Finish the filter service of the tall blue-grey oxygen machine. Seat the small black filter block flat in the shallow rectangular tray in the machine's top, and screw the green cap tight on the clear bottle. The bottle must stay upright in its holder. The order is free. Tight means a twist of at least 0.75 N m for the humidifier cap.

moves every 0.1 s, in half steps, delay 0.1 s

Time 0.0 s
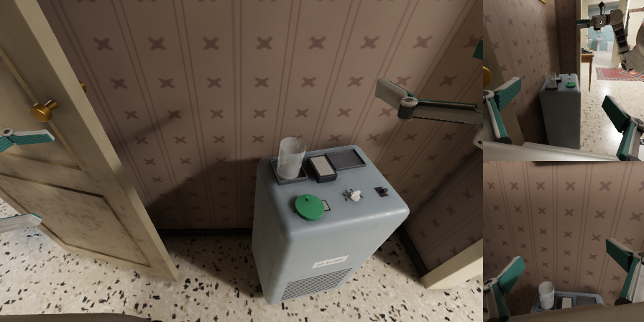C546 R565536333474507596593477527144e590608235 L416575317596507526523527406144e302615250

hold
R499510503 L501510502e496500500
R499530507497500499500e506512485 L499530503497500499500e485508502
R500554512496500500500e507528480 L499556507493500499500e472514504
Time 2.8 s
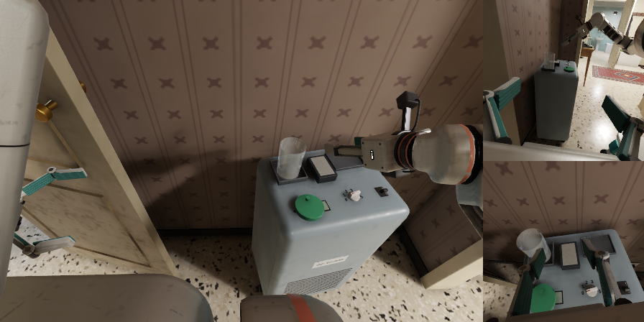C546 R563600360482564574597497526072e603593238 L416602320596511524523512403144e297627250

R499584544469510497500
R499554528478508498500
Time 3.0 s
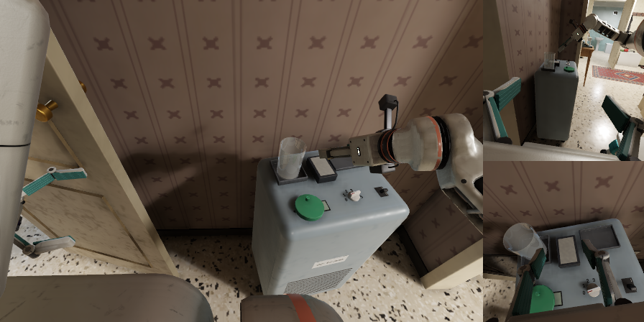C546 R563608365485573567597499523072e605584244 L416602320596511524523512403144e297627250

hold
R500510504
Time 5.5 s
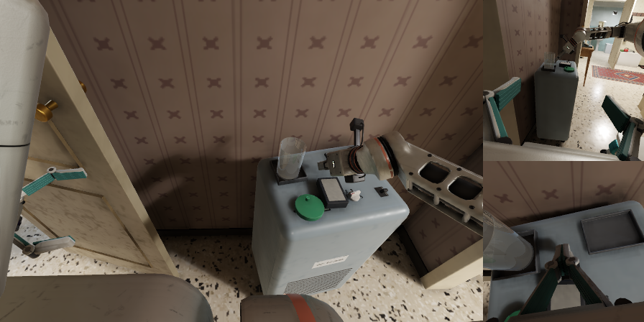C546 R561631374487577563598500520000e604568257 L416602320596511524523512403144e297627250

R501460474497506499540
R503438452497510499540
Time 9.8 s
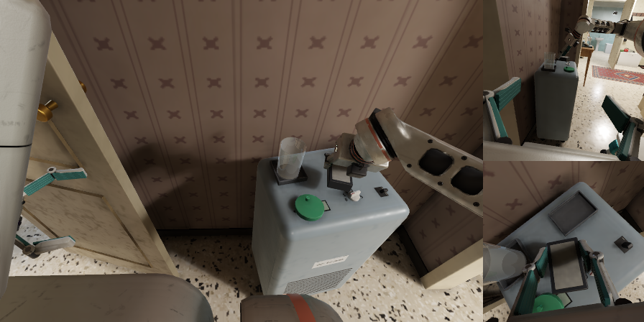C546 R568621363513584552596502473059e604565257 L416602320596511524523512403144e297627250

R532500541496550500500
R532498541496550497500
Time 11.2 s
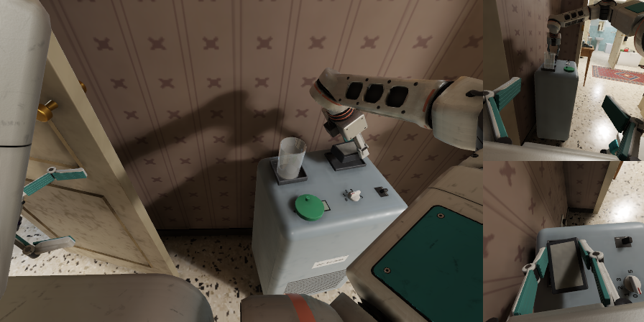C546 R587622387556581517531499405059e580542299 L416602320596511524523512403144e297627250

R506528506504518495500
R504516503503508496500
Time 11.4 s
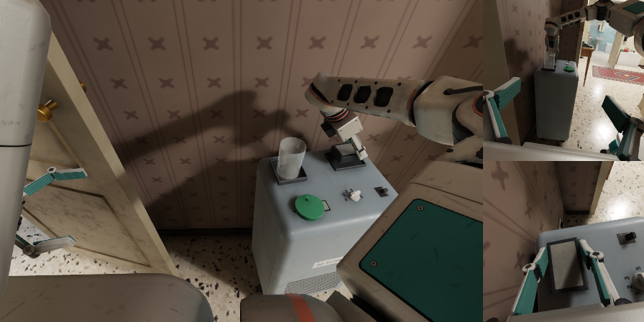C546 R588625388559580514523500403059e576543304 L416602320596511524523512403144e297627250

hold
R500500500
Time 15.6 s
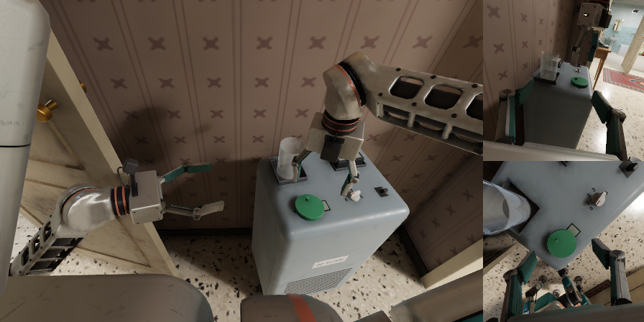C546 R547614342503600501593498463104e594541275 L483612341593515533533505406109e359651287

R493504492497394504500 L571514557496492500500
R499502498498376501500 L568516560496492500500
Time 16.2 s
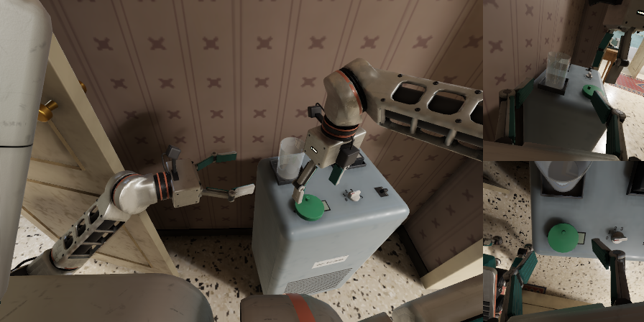C546 R545615340500600501583499555104e595542273 L499615355591517537538501407109e376648292

R500500500500356500500e497492499 L538508536
R500500500500360500500 L521504521
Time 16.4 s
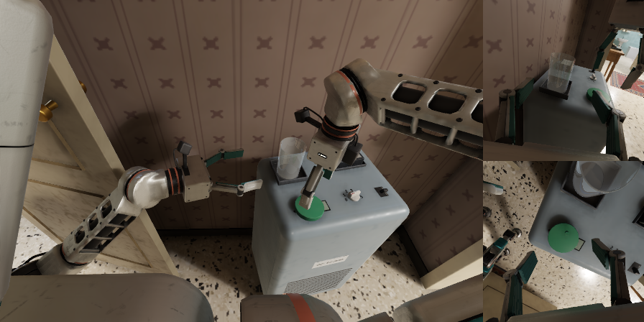C546 R545615340500600501555499583104e595541273 L504616360591517538539500408109e381646294

R500500500500374500500
R500500500500396500500
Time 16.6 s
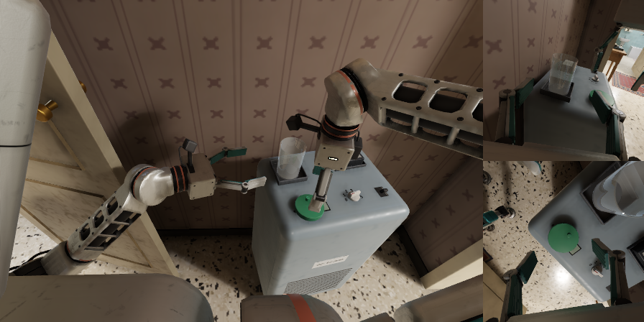C546 R545615340500600501519499598104e595540272 L506616361590518539539500408109e383645295

R500500500500432500500e498498501
hold
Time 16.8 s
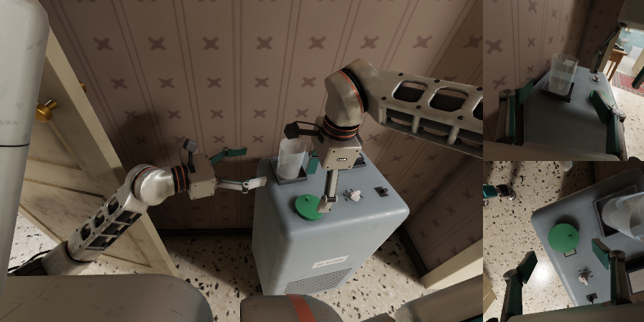C546 R545615340500600501497499600104e594539272 L506617361590518539540500408109e384644295

hold
hold
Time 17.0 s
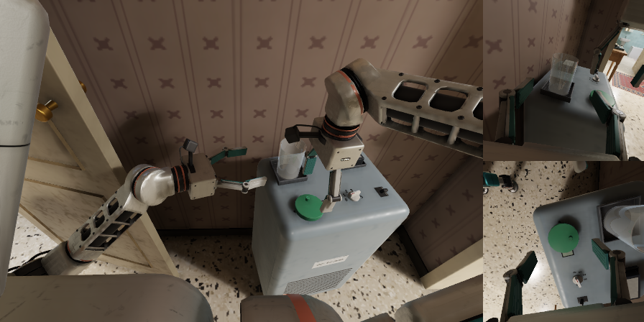C546 R545615340500600501482499598104e594539272 L506617361590518539540500408109e384645295

hold
hold
R500526500498500501500
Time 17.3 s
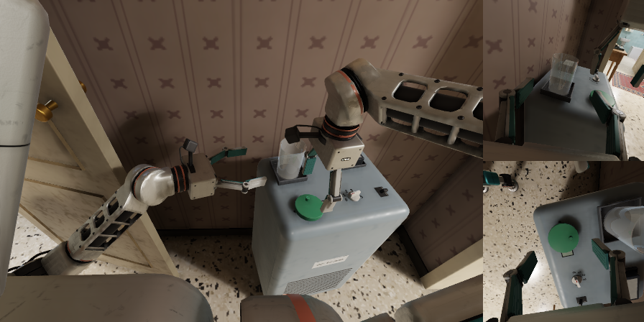C546 R545615340500600501481499598104e594539272 L506617361590518539540500408109e384645295

R500554500
R500580500497500499500
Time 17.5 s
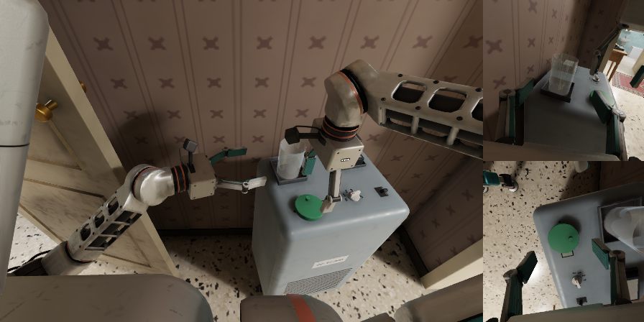C546 R545617340500600500481500598104e594539272 L506617361590518539540500408109e384645295

R499588503
R498578501e504530519
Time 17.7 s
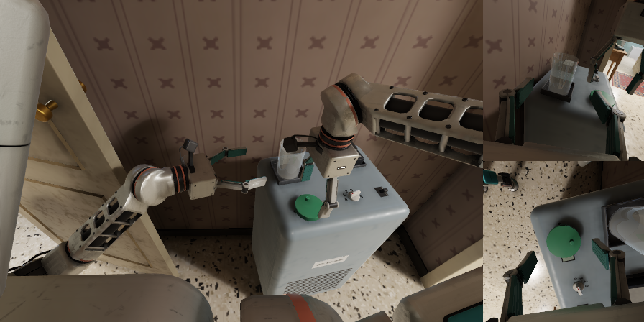C546 R545624341500600499481501598104e594541274 L506617361590518539540500408109e384645295

R500564500
R500542500
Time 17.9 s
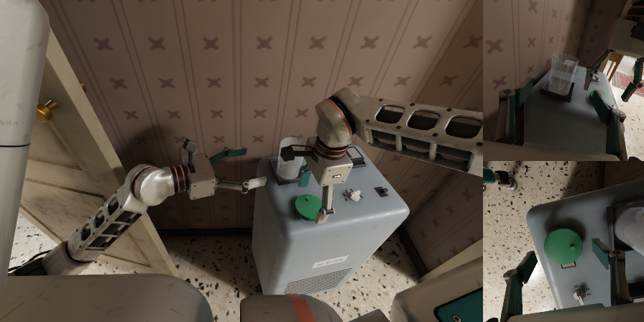C546 R545629341500600499481501598104e594543276 L506617361590518539540500408109e384645295

hold
hold
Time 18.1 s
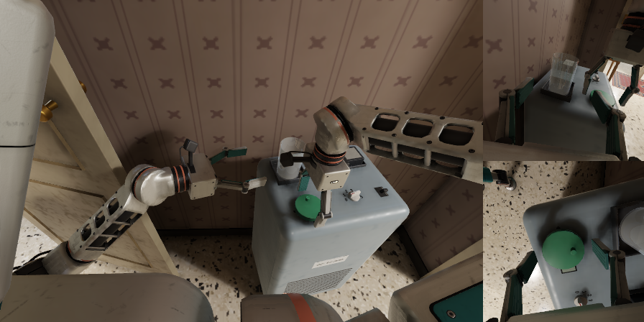C546 R545633341500600499481501598104e595545277 L506617361590518539540500408109e384645295

R500502500500500500460
R500502500500500500460
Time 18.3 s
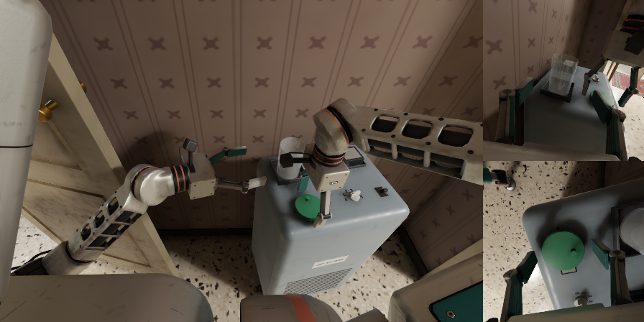C546 R545634341500600499481501598104e595545277 L506616361590518539540500408109e384645295

R500500500500500500460
R500500500500500500460
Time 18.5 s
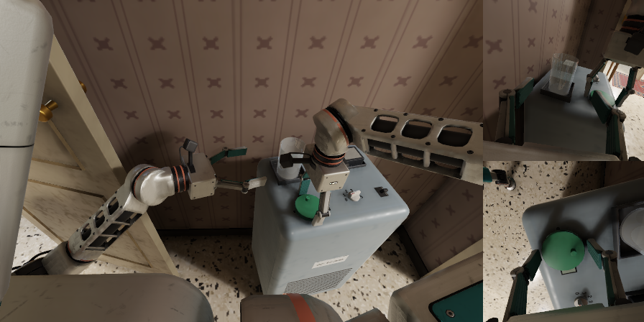C546 R545634341500600499481501598088e595545277 L506617361590518539540500408109e384645295

R500500500500500500490
R500500500500500500490
R500500500500500500490
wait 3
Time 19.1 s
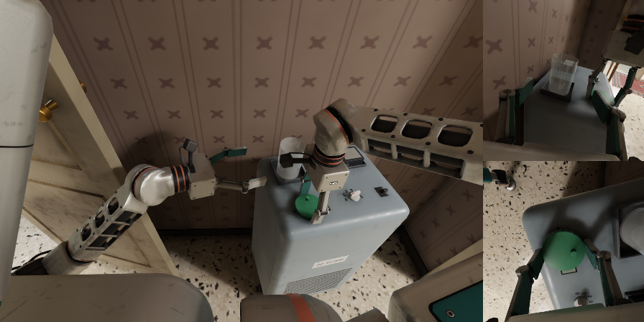C546 R545634341500600499481501598076e595545277 L506617361590518539540500408109e384645295

hold
Le489492509
Le470480528
Le453466547
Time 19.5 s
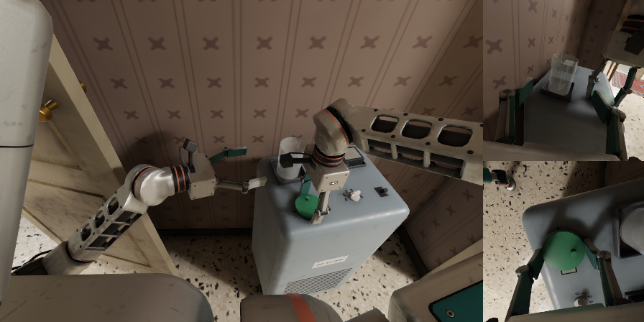C546 R545634341500600499481501598076e595545277 L506617361590518539540500408109e384645295

Le444456559
L498502501e444450563
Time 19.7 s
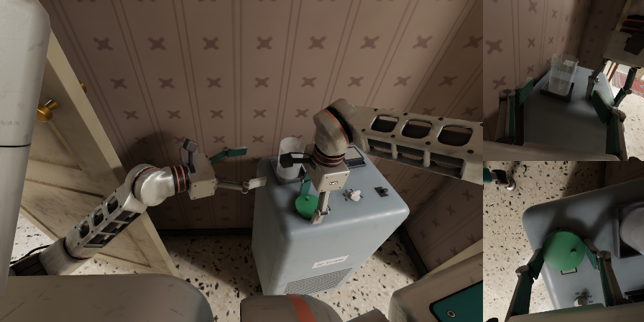C546 R545634341500600499481501598076e595545277 L506616361590518539540500408109e381642299

Le447446562
R500498500 L498502501e453442559
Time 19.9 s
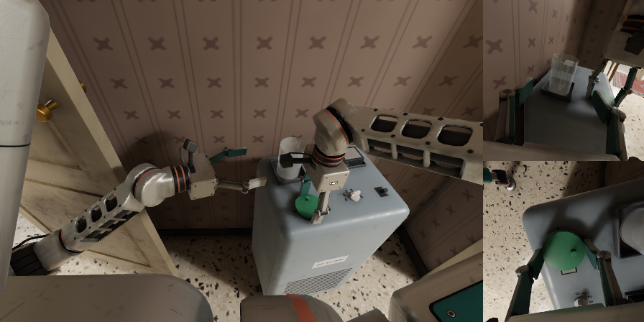C546 R545634341500600499481501598076e595545277 L506617361590518540540500408109e376639303

R501482502500496500500 L510502506e473450547
R500456504500492500500 L526506513e504464532
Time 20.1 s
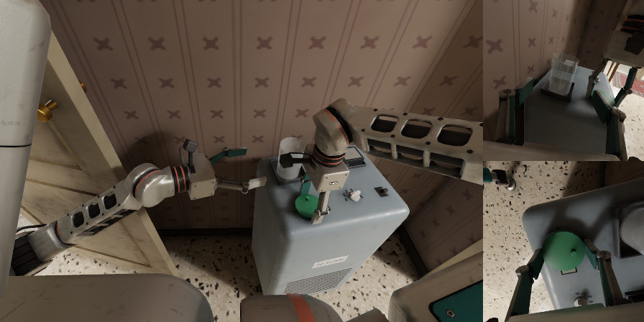C546 R545634341500600499481501598076e595545277 L506617361590518540540500408109e372635308

R498424508500482500500 L539508520499500498500e529476518
R496400509500472500500 L547510522
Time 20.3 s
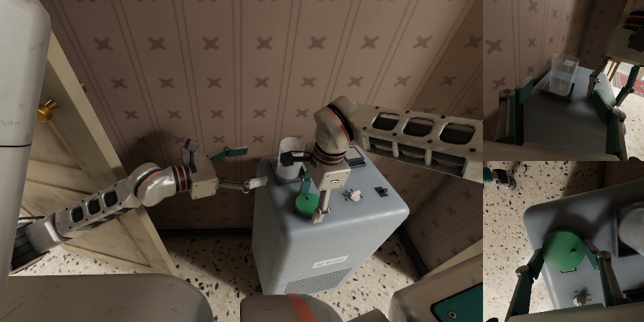C546 R545632341500600499480501598076e595544277 L507617362590518540540500408109e371631311

R495384512500462500500 L549508523
R496378514500458500500 L550510520
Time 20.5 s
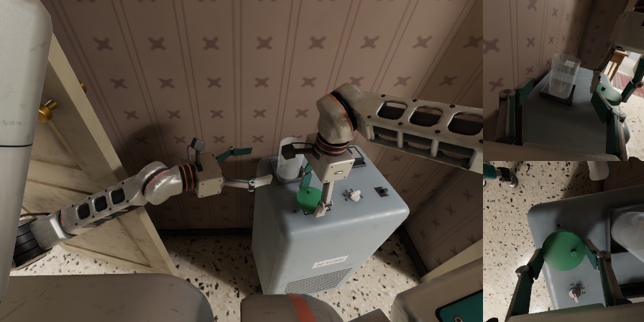C546 R545624342500600500473500596076e594541276 L511618364590517539540500408109e374630312

R493382524500454500500e471442502 L551510522
R489388538500454500500e463442516 L549510523
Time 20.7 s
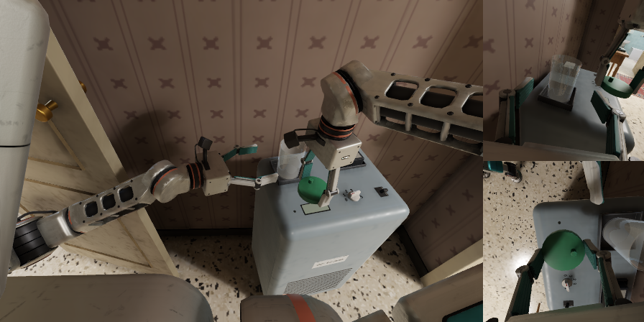C546 R544615343500600500462500593076e592537275 L515618366590517539540500408109e378628313

R481406561499454498500e450444542 L549508523
R474432585499454498500 L549508523
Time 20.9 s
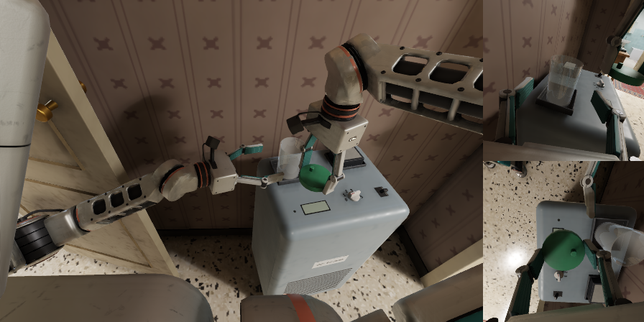C546 R544605345500600500451500587076e590532275 L519619367590517539540500408109e382627313

R470462602500454500500 L549510523
R467486613500454500500 L549510523
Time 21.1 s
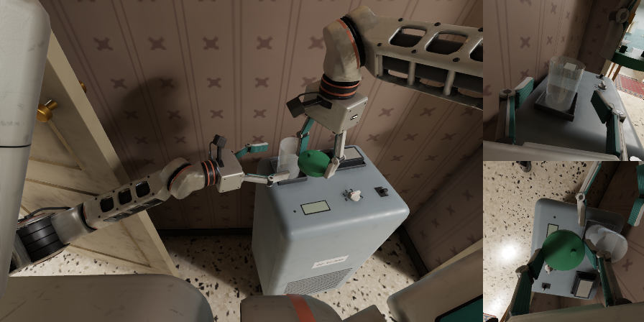C546 R542598351501600499440501580076e585528280 L523620369590517539540500408109e386626314

R469506609501458502500 L549510523
R471520599503460501500 L551508522
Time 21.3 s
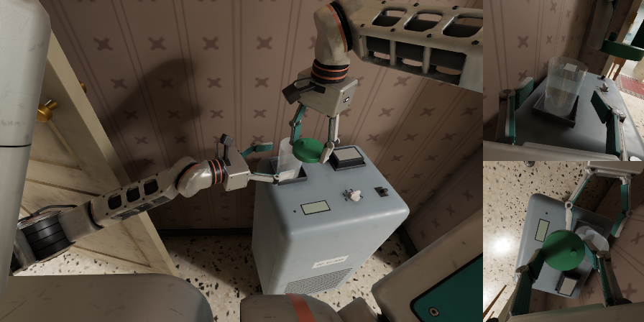C546 R540597358501600499433501574076e579525287 L526621371590517539540499408109e391624314

R477532574503470501500 L547510522
R488538548503480501500 L543508520
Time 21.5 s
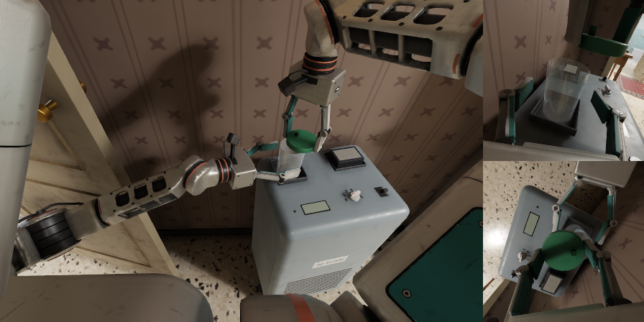C546 R538597366501600498424502565076e573524294 L530621372590517539540500408109e395622314

R495532524503490501500 L528504514
R499522510 L517502506
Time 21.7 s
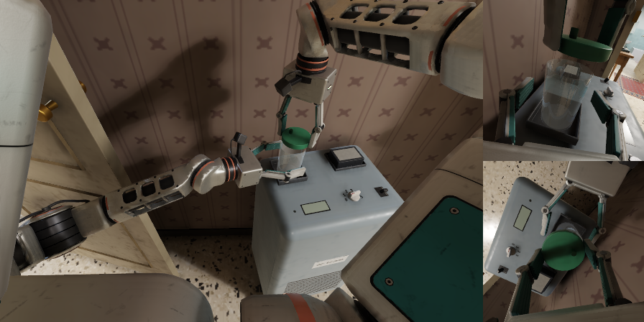C546 R536600373501600499418501558076e571525298 L535622374590517539540500408109e399619314

hold
L503500501500500500486
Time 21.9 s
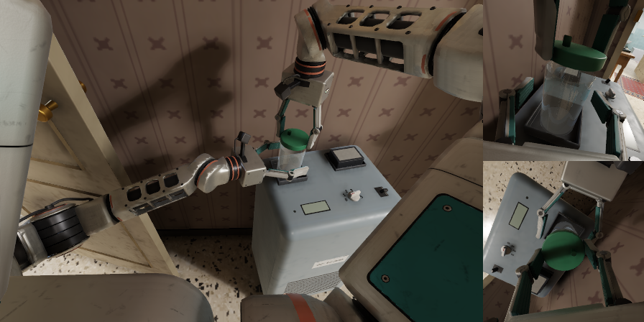C546 R535602374500600499417501556076e571527299 L536623375590517539540500408109e401618314

hold
hold
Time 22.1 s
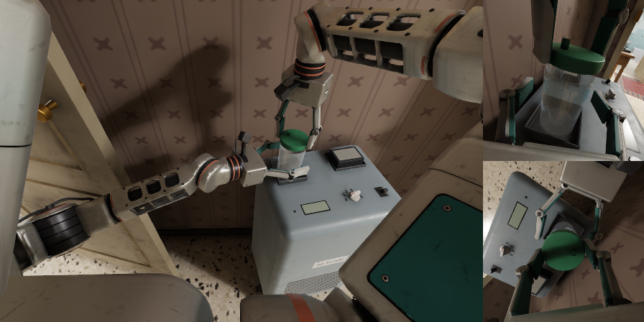C546 R535603374500600500417500556076e571527299 L537623375590517539540500408109e401617314

hold
L500502500500500500460
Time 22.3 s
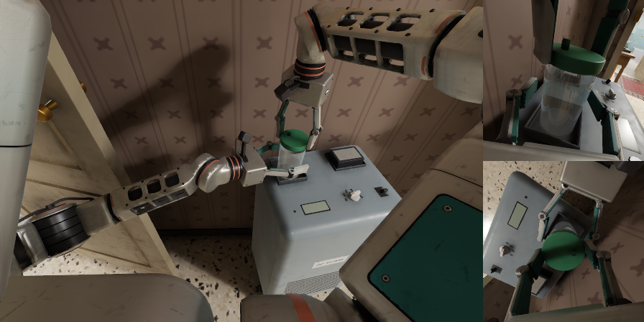C546 R535603374500600500417500556076e571527299 L537623375590517539540500408095e401617314

L500500500500500500460
L500500500500500500460
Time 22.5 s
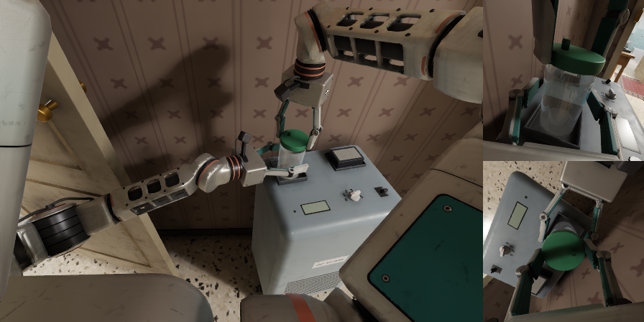C546 R535603374500600500417500556076e571527299 L537623375590517539540500408082e401617314

L500502500500498500490
L500502500500498500490
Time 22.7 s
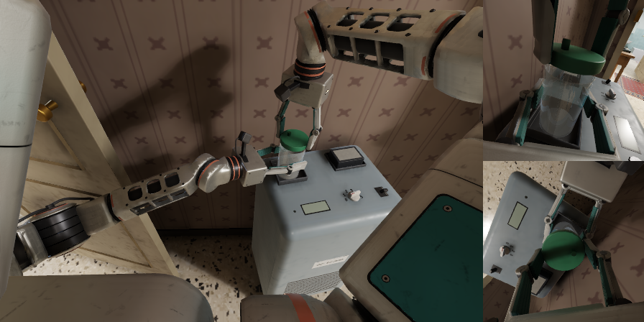C546 R535603374500600500417500556076e571527299 L537623375590517539540500408068e401617314

L500502500500500500490
hold
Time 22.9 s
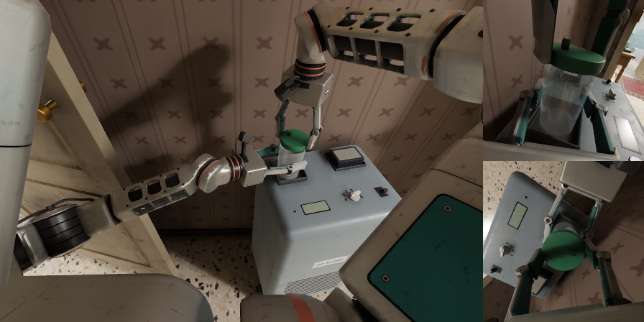C546 R535603374500600500417500556076e571527299 L537623375590517540540500408068e402618314

hold
hold
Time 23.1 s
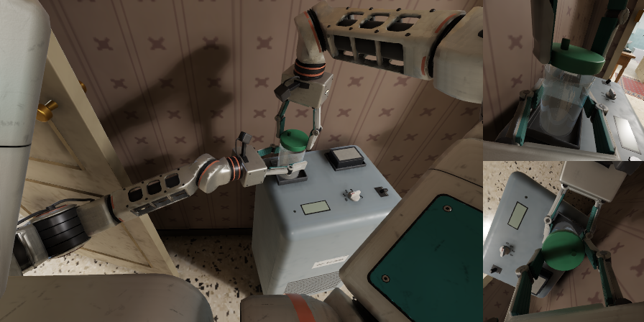C546 R535603374500600500417500556076e571527299 L537623375590517540540500408068e402618314

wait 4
R502504499
R502508499
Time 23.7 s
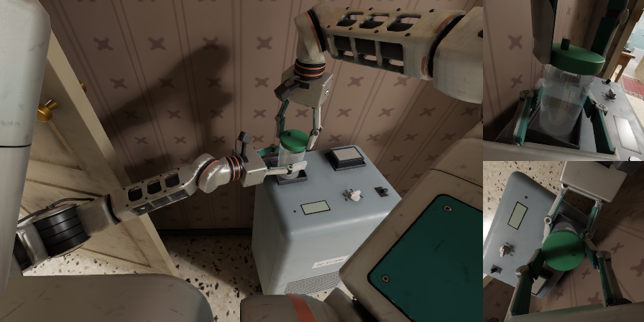C546 R535603374500600500417500556076e571527299 L537623375590517539540500408068e401618314

R502512499
R500512500
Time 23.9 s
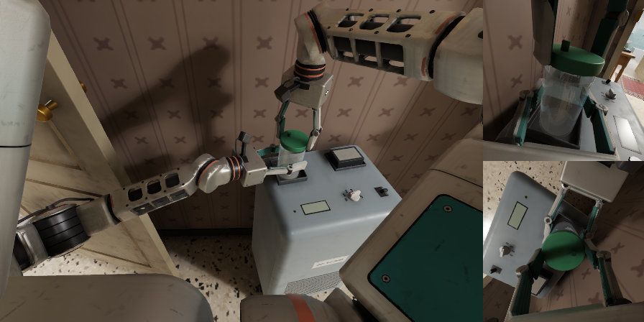C546 R535604374500600500417500556076e571527299 L537623375590517539540500408068e401618314

R500512500
R500512500
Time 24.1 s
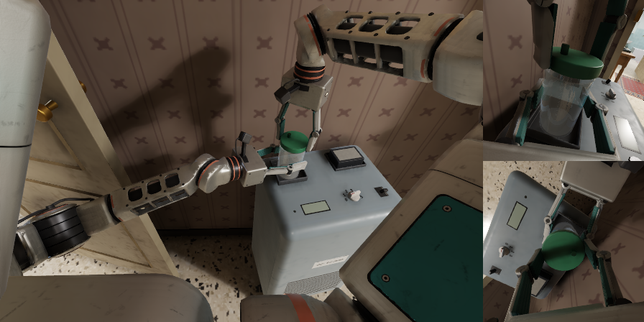C546 R535605374500600500417500556076e571527299 L537623375590517539540500408068e401618314

hold
R500500500 L500500500
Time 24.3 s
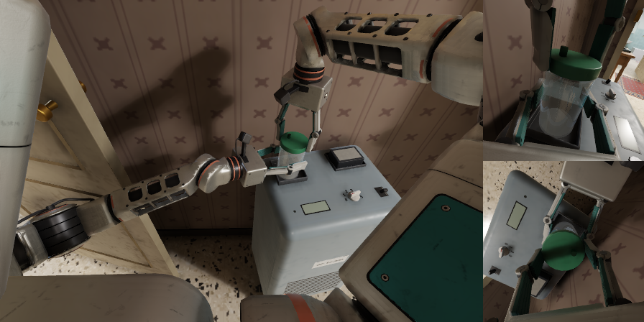C546 R535605374501600500417501556076e571528299 L537623375590517539540500408068e402618314

hold
hold
